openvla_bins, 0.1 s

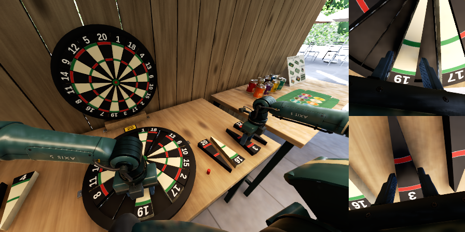R 360 124 586, 0 81 58, 86 -30 41, 42. L -105 254 385, 0 81 59, 98 -13 18, 52. Base. Camera 1274, 0 -81 -58

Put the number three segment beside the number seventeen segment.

128 123 124 128 128 128 85 128 125 125 128 128 128 131 128 128 128
